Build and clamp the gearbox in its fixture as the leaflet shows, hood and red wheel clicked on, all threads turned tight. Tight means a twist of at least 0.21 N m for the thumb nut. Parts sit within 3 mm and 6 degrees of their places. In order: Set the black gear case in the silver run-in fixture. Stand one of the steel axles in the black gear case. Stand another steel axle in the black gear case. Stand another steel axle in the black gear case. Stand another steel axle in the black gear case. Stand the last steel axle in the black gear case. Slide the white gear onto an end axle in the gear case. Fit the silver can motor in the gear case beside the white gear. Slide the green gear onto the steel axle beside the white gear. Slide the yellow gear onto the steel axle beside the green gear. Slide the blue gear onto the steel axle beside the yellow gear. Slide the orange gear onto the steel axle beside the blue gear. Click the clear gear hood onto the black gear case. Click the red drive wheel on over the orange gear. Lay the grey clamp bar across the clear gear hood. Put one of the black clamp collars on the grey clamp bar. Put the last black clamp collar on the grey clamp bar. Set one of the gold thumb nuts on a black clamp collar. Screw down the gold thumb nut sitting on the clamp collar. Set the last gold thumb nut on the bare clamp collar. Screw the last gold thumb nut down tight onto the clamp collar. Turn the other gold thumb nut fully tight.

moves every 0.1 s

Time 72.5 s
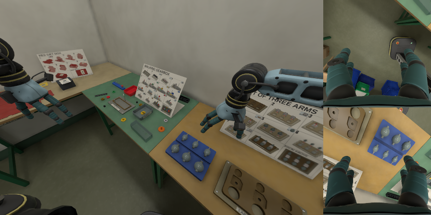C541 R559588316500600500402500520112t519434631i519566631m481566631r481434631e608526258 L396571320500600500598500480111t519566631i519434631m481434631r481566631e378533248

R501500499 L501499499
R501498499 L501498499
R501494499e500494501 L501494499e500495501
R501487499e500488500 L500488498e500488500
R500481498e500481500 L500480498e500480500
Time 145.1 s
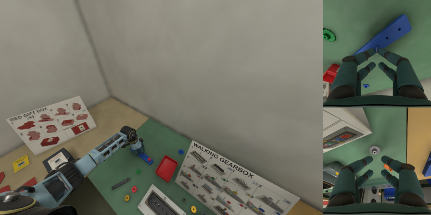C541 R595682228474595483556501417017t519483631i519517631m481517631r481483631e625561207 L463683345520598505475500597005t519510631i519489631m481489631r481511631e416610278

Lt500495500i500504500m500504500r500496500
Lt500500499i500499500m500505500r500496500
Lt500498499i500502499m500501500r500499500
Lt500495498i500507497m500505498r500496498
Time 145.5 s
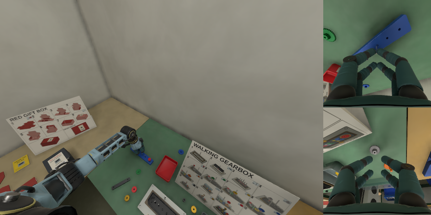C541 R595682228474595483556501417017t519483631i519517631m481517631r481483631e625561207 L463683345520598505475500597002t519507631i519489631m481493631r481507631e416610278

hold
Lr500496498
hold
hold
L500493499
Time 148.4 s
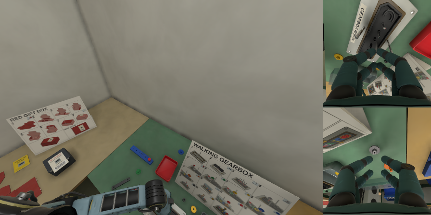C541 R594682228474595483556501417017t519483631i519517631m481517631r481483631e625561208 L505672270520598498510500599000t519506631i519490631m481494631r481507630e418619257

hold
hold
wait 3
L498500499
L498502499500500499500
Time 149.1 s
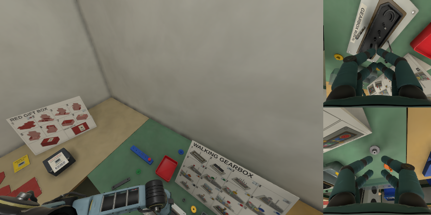C541 R594682228474595483556501417017t519483631i519517631m481517631r481483631e625561208 L505672269520598498510500599000t519506631i519490631m481494631r481507630e418619257

L497504498
L497505497
L497505497500500499500
L498505498
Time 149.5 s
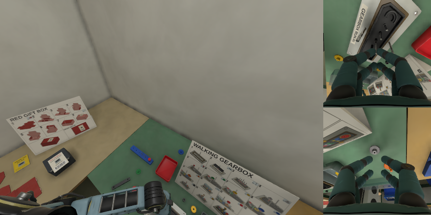C541 R594682228474595483556501417017t519483631i519517631m481517631r481483631e625561208 L504674269521598497510500599000t519506631i519490631m481494631r481507630e417619256

L499505499
L500504499
L501504499
L501504499
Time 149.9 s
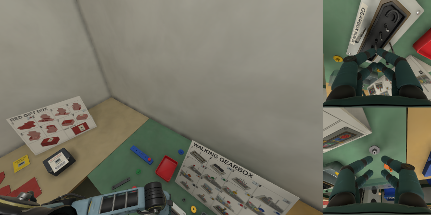C541 R595682228474595483556501417017t519483631i519517631m481517631r481483631e625561208 L505676269521598497510500599000t519506631i519490631m481494631r481507630e417619256

L500504499
L499504499
L499505499
L499506500
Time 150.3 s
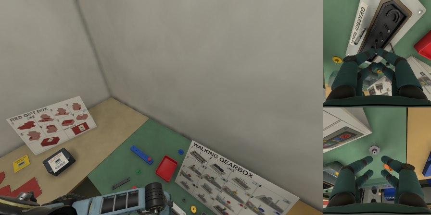C541 R594682228474595483556501417017t519483631i519517631m481517631r481483631e625561208 L505677268521598497510500599000t519506631i519490631m481494631r481507630e418619256

L499506500
L498506500
L498506499
L498506499
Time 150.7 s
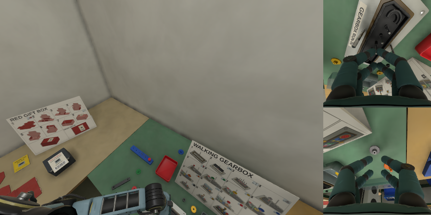C541 R594682228474595483556501417017t519483631i519517631m481517631r481483631e625561208 L504679268521598497510500599000t519506631i519490631m481494631r481507630e418619256

L499505499
hold
hold
hold
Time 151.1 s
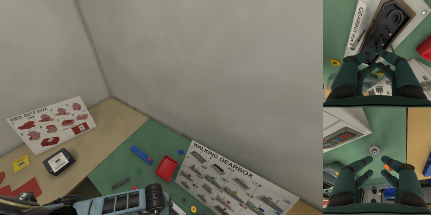C541 R595682228474595483556501417017t519483631i519517631m481517631r481483631e625561208 L505680268521598498510500599000t519506631i519490631m481494631r481507630e418619256

L499500500
hold
hold
hold
Lt500498499i500504499m500502499r500498499
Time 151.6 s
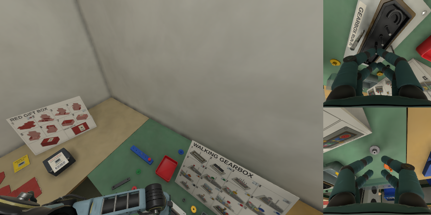C541 R594682228474595483556501417017t519483631i519517631m481517631r481483631e625561208 L505680269521598497510500599000t519506631i519490631m481494631r481507630e418619256

Lt500501500i500500501m500501500r500501500
Lt500502500i500498500m500498500r500502500
Lt500504500i500496500m500495500r500504500
Lt500508500i500493499m500493500r500505500
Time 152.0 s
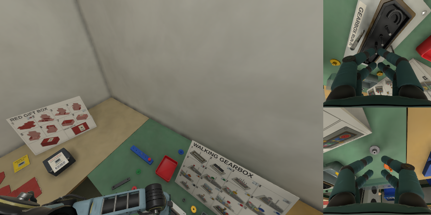C541 R594682228474595483556501417017t519483631i519517631m481517631r481483631e625561208 L505680269521598498510500599006t519509631i519487631m481491631r481510631e418619256

Lt500506500i500496500r500505500
Li500500499
Li500502500
hold
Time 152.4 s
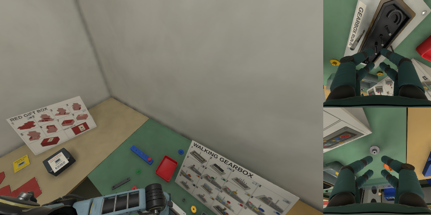C541 R594682228474595483556501417017t519483631i519517631m481517631r481483631e625561208 L505680269521598498510500599012t519514631i519485631m481486631r481513631e418619256

hold
L499496499
L499490499
L498479501
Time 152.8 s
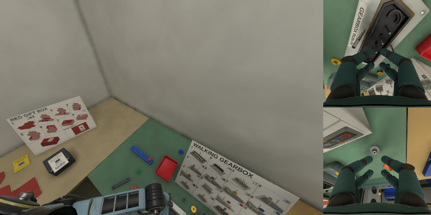C541 R594682228474595483556501417017t519483631i519517631m481517631r481483631e625561208 L504679268521598498510500599012t519514631i519486631m481486631r481514631e418619256

L497468505500499500500
L491464515500498500500t500501500i500499500m500499500r500501500
L484467530500496500500
L478477543500494500500
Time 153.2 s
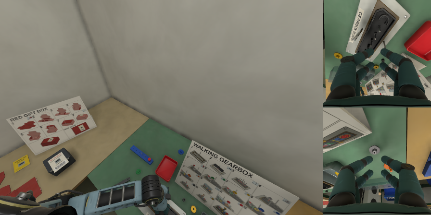C541 R594682228474595483556501417017t519483631i519517631m481517631r481483631e625561208 L501668274522598498507500600013t519515631i519485631m481485631r481514631e416618258

L473489553500492500500
L470499559500492500500
L469505561500492500500
L468508562501491500500
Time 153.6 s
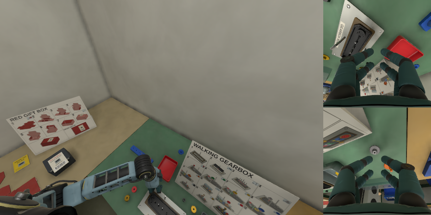C541 R595682228474595483556501417017t519483631i519517631m481517631r481483631e625561208 L493667293522598500499501600014t519515631i519485631m481485631r481515631e411614263

L468509562501491500500
L468509562501491500500
L468509562501491500500
L468509562501491500500
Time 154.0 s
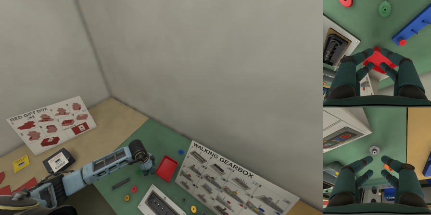C541 R595682228474595483556501417017t519483631i519517631m481517631r481483631e625561208 L483671314521598502489501599014t519515631i519485631m481485631r481515631e408610268

L468509561501491500500
L469509559501491501500
L471508556501492501500
L475507547501493500500
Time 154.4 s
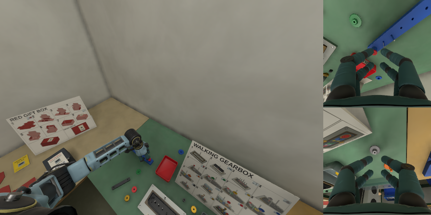C541 R595682228474595483556501417017t519483631i519517631m481517631r481483631e625561207 L473674333521598504479500598014t519515631i519485631m481485631r481515631e410608274

L481505535501495500500
L487503522
L493501511501498500500
L497500504
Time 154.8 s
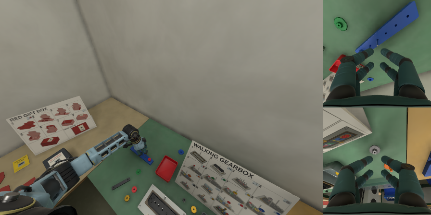C541 R595682228474595483556501417017t519483631i519517631m481517631r481483631e625561207 L469675340521598505476500597014t519515631i519485631m481485631r481515631e412607278

hold
hold
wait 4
L499504499
L499509499500500501500
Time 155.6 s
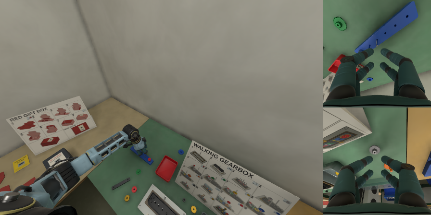C541 R595682228474595483556501417017t519483631i519517631m481517631r481483631e625561207 L469675341521598506475500597014t519515631i519485631m481485631r481515631e412608278

L499514499
L499517499
L500517499
L500515499
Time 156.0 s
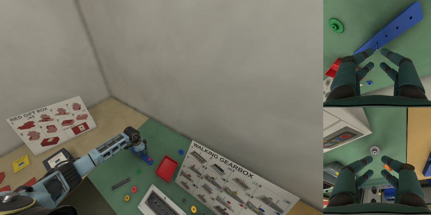C541 R595682228474595483556501417017t519483631i519517631m481517631r481483631e625561207 L469680341520598505475500597014t519515631i519485631m481485631r481515631e414609278

L500509499500500500500
L499504499
hold
hold
hold
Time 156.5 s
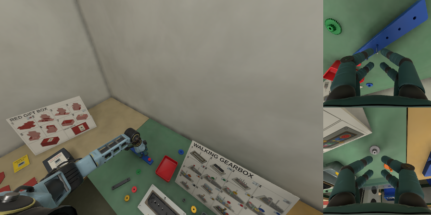C541 R595682228474595483556501417017t519483631i519517631m481517631r481483631e625561207 L469683341520598505475500597014t519515631i519485631m481485631r481515631e415609278

Lt500494500i500505500m500505500r500496500
hold
Lt500494500i500505500m500505500r500496500
Lt500494500i500505500m500505500r500496500
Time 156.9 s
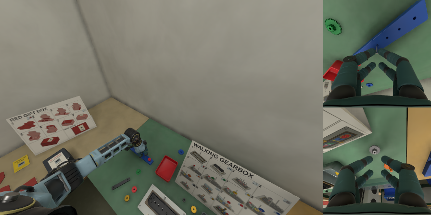C541 R595682228474595483556501417017t519483631i519517631m481517631r481483631e625561207 L469683341520598505475500597004t519509631i519489631m481489631r481511631e415609278

Lt500495500i500505500m500505500r500496500
Lt500499500i500501500m500505500r500496501
Lt500500499r500496500
Lt500496498i500504498m500502499r500499499
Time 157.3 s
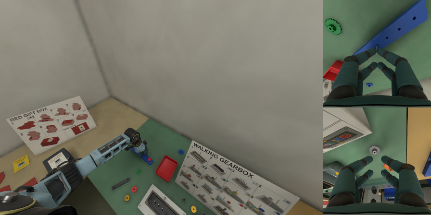C541 R595682228474595483556501417017t519483631i519517631m481517631r481483631e625561207 L469683341520598505475500597001t519508632i519490632m481494632r481508632e415609278

Lt500493498i500509497m500506497r500495497
hold
hold
hold
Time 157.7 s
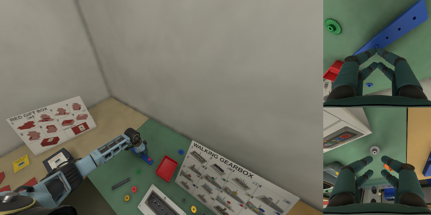C541 R595682228474595483556501417017t519483631i519517631m481517631r481483631e625561207 L469683341520598505475500597000t519506632i519490632m481495631r481507631e415609278

L499494499
L499486499
L500476498
L502469493500501500500
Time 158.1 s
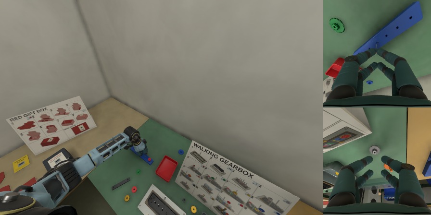C541 R595682228474595483556501417017t519483631i519517631m481517631r481483631e625561207 L469679341520598505475500597000t519506632i519490632m481495631r481507631e413608278

L510470480500505500500
L518474465500508500500
L526482452499511500500
L530488444499513500500
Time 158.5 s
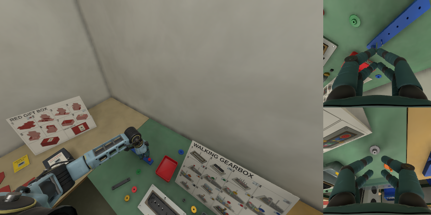C541 R595682228474595483556501417017t519483631i519517631m481517631r481483631e625561207 L475670330520598504484499599000t519506632i519490632m481495631r481507631e409607276

L532492440499514499500
L533494439499514499500e502510485
L533494439499514499500
L533495438499514500500
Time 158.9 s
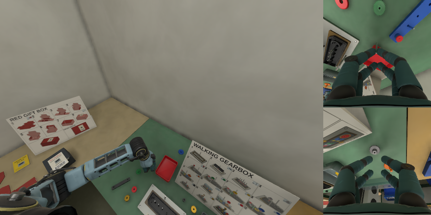C541 R595682228474595483556501417017t519483631i519517631m481517631r481483631e625561207 L486668310520598501499500600000t519506632i519490632m481495631r481507631e409610271

L533495438499515500500
L532495439500514500500
L532494439499514499500
L532494439499514499500
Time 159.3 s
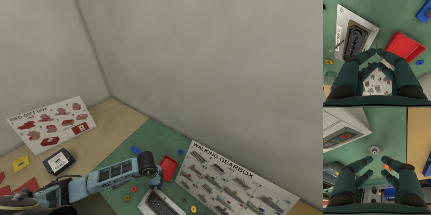C541 R595682228474595483556501417017t519483631i519517631m481517631r481483631e625561207 L497666290520598497515500599000t519506632i519490632m481495631r481507631e413613267

L532494439499514499500
L531496440500514500500
L528503444500513500500t500496498i500508497m500504498r500497499
L524510452500511500500
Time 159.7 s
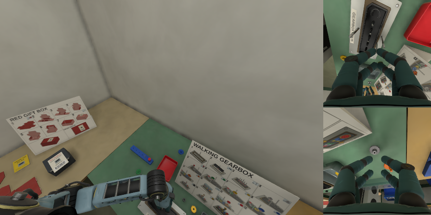C541 R595682228474595483556501417017t519483631i519517631m481517631r481483631e625561208 L506665274519598495528500596000t519506632i519490632m481495631r481507631e420618264

L516515466499508500500
L509516480
L503512490
L501507496500501499500
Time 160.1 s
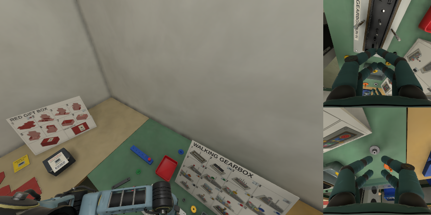C541 R594682228474595483556501417017t519483631i519517631m481517631r481483631e625561208 L510670265518598493535501594000t519506632i519491632m481495631r481508631e424620262

L500502498
hold
hold
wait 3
L498501499
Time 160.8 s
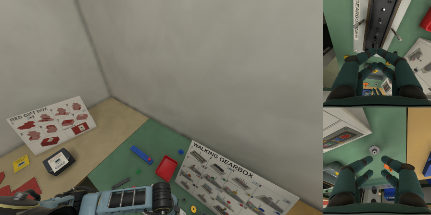C541 R594682228474595483556501417017t519483631i519517631m481517631r481483631e625561208 L510671264519598493535500594000t519506632i519491632m481495631r481508631e424620262

L498503499499500501500
L497504498
L497505498498500502500
L498506497
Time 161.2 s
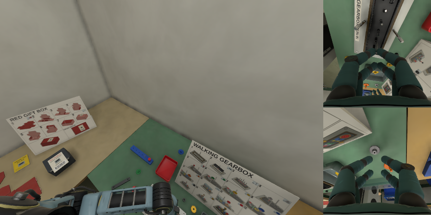C541 R594682228474595483556501417017t519483631i519517631m481517631r481483631e625561208 L510672264518598491535502594000t519506632i519491632m481495631r481508631e424620262

L499506497498500501500
L500505498
L500504498
L500504499
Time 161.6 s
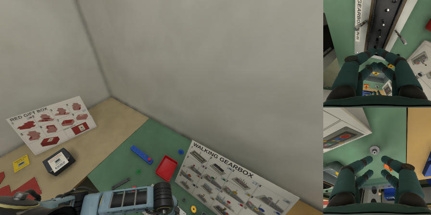C541 R594682228474595483556501417017t519483631i519517631m481517631r481483631e625561208 L510674263517598490535504594000t519506632i519491632m481495631r481508631e424620261

L501504498
L501504499e502499506
L500505499e501497509
L499505500e500497509
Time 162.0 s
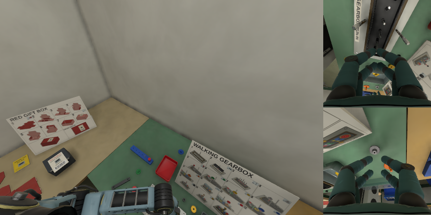C541 R594682228474595483556501417017t519483631i519517631m481517631r481483631e625561208 L510676263517598490535503594000t519506632i519491632m481495631r481508631e425620262

L498506500
L498506499
L498506499
L499506500
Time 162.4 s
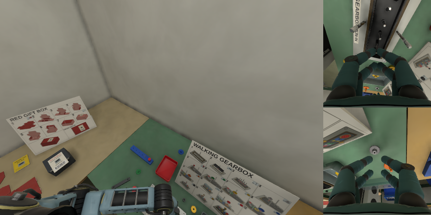C541 R594682228474595483556501417017t519483631i519517631m481517631r481483631e625561208 L510678263517598490535504594000t519506632i519491632m481495631r481508631e425619263

L499507500
L499507500
L499507499
L499505499
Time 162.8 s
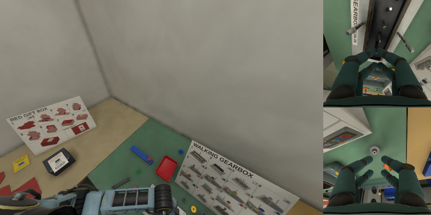C541 R594682228474595483556501417017t519483631i519517631m481517631r481483631e625561208 L510680263517598490535504593000t519506632i519491632m481495631r481508631e425620263

hold
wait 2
Lt500498499i500504498m500502499r500498499
Lt500501500i500500501m500499500r500499500
Lt500502500i500498500m500498500r500502500
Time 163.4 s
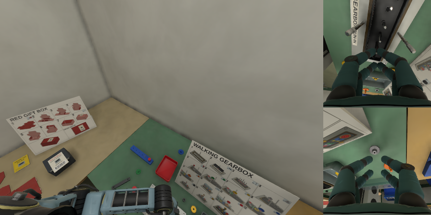C541 R594682228474595483556501417017t519483631i519517631m481517631r481483631e625561208 L510680263517598490535504594001t519507632i519490632m481494631r481508631e425620263

Lt500504500i500496500m500496500r500505500
Lt500508500i500493499m500493500r500507500
Li500496499r500505500
Lt500504499
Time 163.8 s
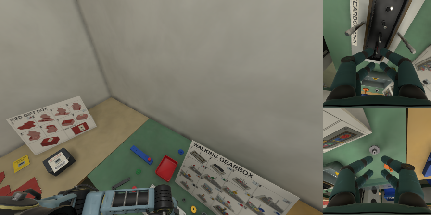C541 R594682228474595483556501417017t519483631i519517631m481517631r481483631e625561208 L510681263517598490535504594013t519515632i519485632m481487631r481514631e425620263

Li500501499
Lm500499500
hold
L499495500t500499500
L499488500
L499479500
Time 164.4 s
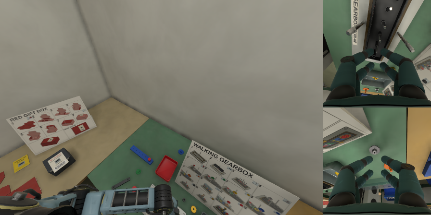C541 R594682228474595483556501417017t519483631i519517631m481517631r481483631e625561208 L510680263517598490535504594012t519514631i519486631m481486631r481514631e425619263

L499471500
L496466507500498500500t500501500i500499500m500499500r500501500
L489465520500494500500
L482473536500489500500
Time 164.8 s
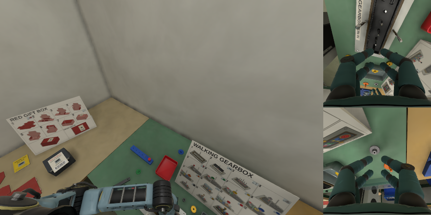C541 R594682228474595483556501417017t519483631i519517631m481517631r481483631e625561208 L509669266518598490533503594013t519515631i519485631m481485631r481515631e423619265

L475486550501484500500
L470498560501482500500
L468505564501480500500
L467508566501480500500
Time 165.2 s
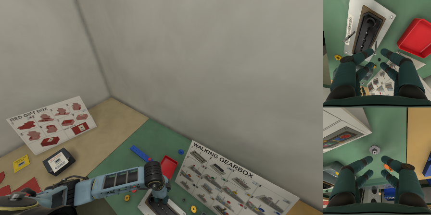C541 R594682228474595483556501417017t519483631i519517631m481517631r481483631e625561208 L501667283519598494515503599014t519515631i519485631m481485631r481515631e416615268

L467510566501480500500
L467510566502480500500
L467510565502479500500
L466510565502479500500
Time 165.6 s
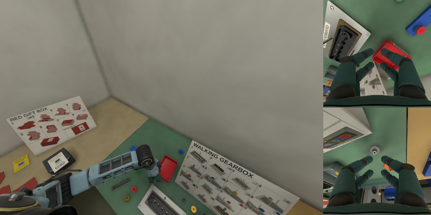C541 R595682228474595483556501417017t519483631i519517631m481517631r481483631e625561207 L491670305520598499492502600014t519515631i519485631m481485631r481515631e412611271

L466510565502479500500
L467510564502480500500
L469509561502481500500
L473507552502484500500
